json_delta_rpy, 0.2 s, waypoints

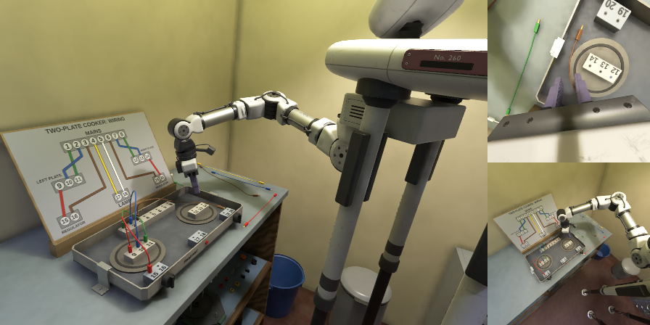R 600 333 88, -9 -25 -96, -94 35 0, 23. Base. Camera -227 710 539, 77 -53 -35, -54 -84 9

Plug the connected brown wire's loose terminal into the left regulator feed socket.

{"arm": {"position": {"x": -0.7, "y": -2.1, "z": -28.6}, "rotation": {"roll": 0.0, "pitch": 0.0, "yaw": -1.0}, "grip": 0.20}}
